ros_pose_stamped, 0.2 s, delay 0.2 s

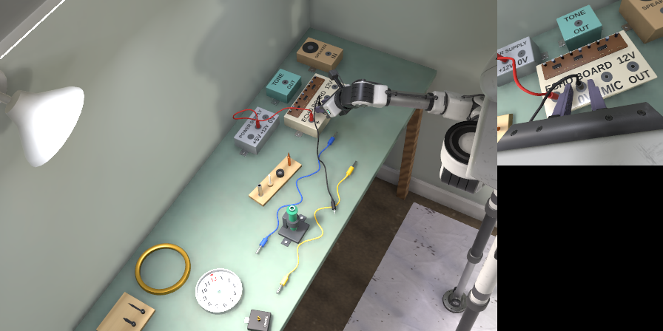R 707 -302 66, 64 -26 -72, -37 -93 1, 28. Base. Camera 288 1021 1669, 28 -52 -81, -93 -35 -10
pose: {position: {x: 0.7072, y: -0.3019, z: 0.0661}, orientation: {x: 0.912, y: -0.172, z: 0.364, w: 0.074}}
gripper: {position: 0.0284}
base: {forward: 0.0000, left: 0.0000, turn_left: 0.000}

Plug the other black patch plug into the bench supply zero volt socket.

pose: {position: {x: 0.6739, y: -0.2875, z: 0.1036}, orientation: {x: 0.917, y: -0.179, z: 0.351, w: 0.061}}
